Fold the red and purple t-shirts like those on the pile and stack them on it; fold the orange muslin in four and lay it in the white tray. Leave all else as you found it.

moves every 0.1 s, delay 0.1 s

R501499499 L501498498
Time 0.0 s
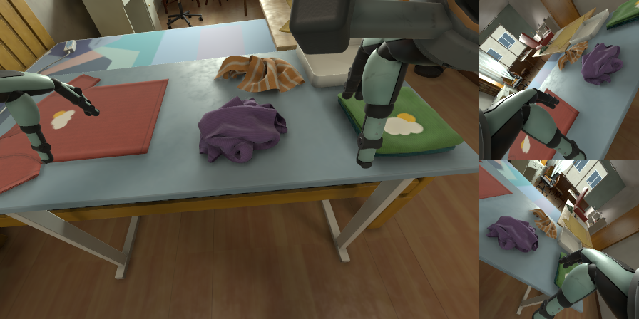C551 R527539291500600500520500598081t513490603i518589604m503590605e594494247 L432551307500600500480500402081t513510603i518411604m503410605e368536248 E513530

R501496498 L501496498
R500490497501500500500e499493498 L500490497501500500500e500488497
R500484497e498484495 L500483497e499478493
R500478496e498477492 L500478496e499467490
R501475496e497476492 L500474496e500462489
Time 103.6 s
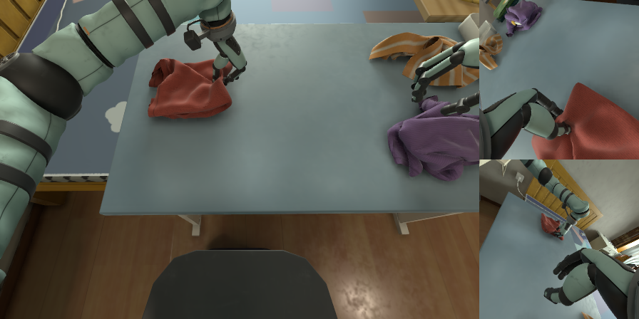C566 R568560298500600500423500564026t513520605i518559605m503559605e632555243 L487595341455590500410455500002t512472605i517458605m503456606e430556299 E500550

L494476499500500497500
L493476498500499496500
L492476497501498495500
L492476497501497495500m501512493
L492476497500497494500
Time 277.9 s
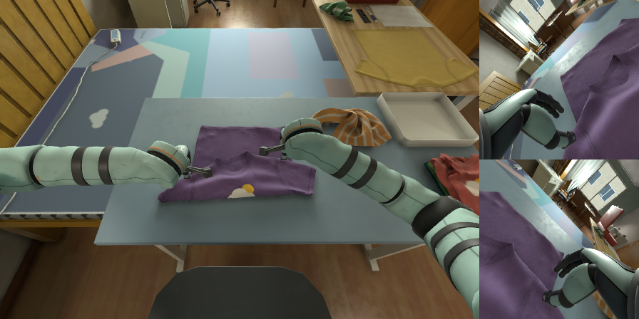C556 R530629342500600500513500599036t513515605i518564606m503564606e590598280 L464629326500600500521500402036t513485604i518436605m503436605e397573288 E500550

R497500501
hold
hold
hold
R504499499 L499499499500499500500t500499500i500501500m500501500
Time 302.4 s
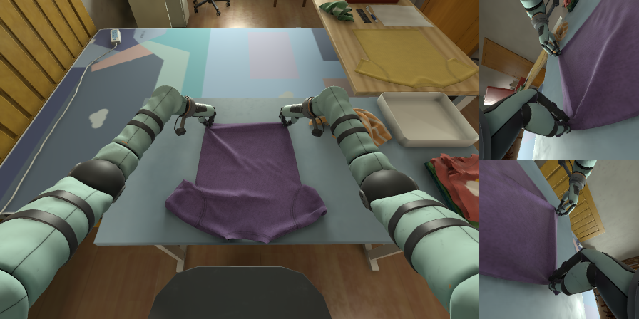C556 R540642382500597524410489543000t511534605i518540605m505541606e570594291 L472642382500597524410510458000t511470606i518459605m501458606e432590294 E500550

hold
hold
hold
R500498498
hold
Lt506467483m503511494
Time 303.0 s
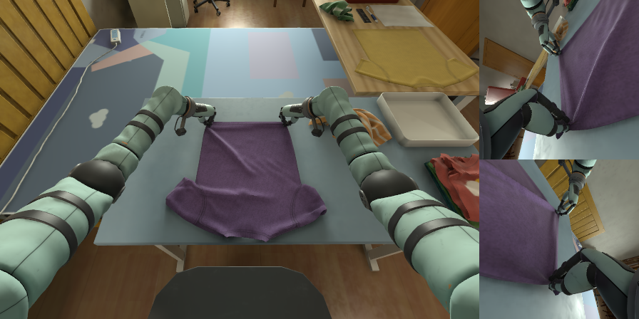C556 R540642381500597524410489543000t511534605i518540605m505541606e570594291 L472642382500597524410510458000t510467605i518461604m501458606e432591293 E500550

R500498498
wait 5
R500498498
R501498498t504522490i498489494m499496496
R502498498t502498498i500510501m498512499
R503498498t501480500i500522501m499521500
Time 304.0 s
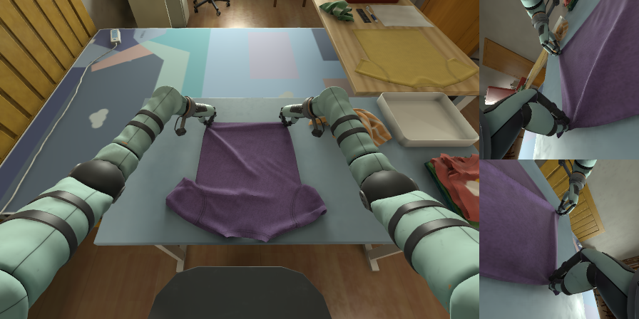C556 R541642381500597524410489543000t511534605i518542605m504542606e571594291 L472642382500597524410510458000t510467605i518462604m503458606e432591293 E500550

R502499498t502476500i500523500m500524500
R502499498t501476500i499519499m500517500
R502498498t500489499i499511499
R502498498t500497500i500505500
R502498498
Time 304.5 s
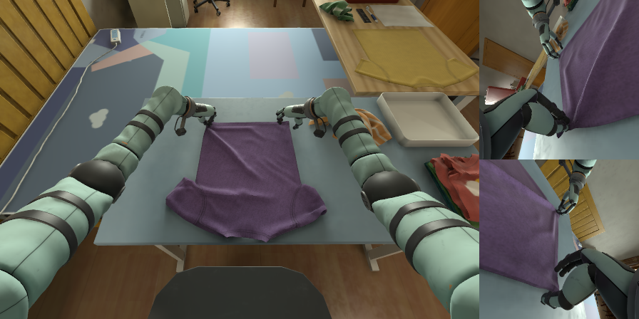C556 R542643381500597524410489543044t513510604i518567605m503567605e571595291 L472642382500597524410510458000t510467605i518462604m503458606e432591293 E500550

hold
R501499499i500499500
hold
hold
hold
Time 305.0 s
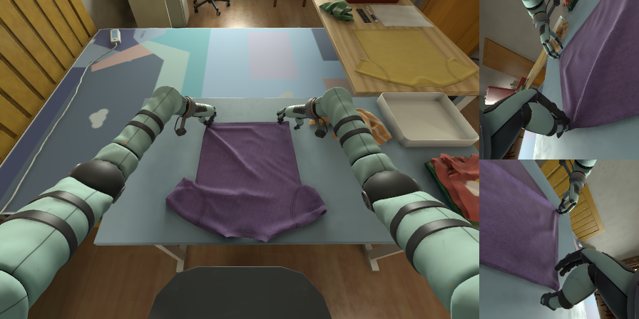C556 R543643381500597524410489543044t513511605i518567605m503567605e572594291 L472642382500597524410510458000t510467605i518462604m503458606e432591293 E500550

R501491498
R503483497499500500500
R503475497498500500500
R503471496498500500500
R499472493497501500500
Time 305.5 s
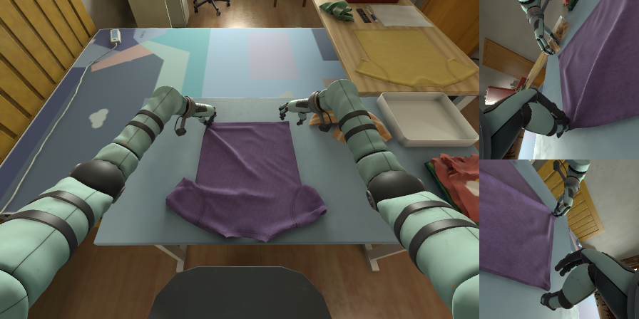C556 R544634380500597522410490543044t513511605i518567605m503567605e575594290 L471642382500597524410510458000t510467605i518462604m503458606e432591293 E500550

R494475489496501501500
R486478484496501501500e498505497
R478480479496502500500
R472482474495502500500
R467485470495502501500
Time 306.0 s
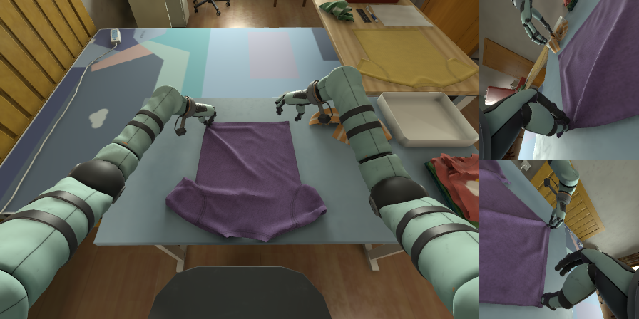C556 R535622371501599515412493547044t513511605i518567605m503567605e575597287 L472642382500597524410510458000t510467605i518462604m503458606e432591293 E500550

R464488469496502501500
R463490469496502501500
R464493470495501501500 L500498498
R466497472496501500500
R468498474497501500500
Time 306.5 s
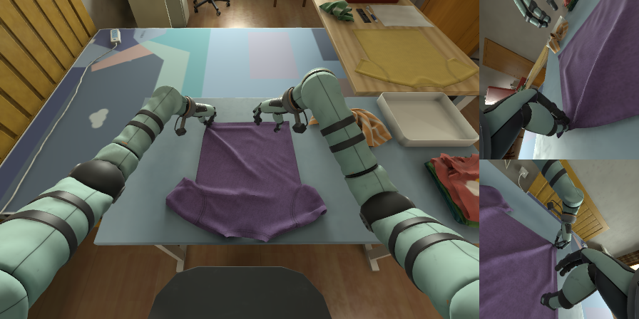C556 R516618355500600508414496550044t513511605i518567605m503567605e571603283 L472642382500597524410510458000t510467605i518462604m503458606e432591293 E500550

R468498475498501501500e483508494
R468499476498501501500e485506495
R468500476498501500500e493501500
R468500476498501500500e496498503
R467500476e496496505 L500498498
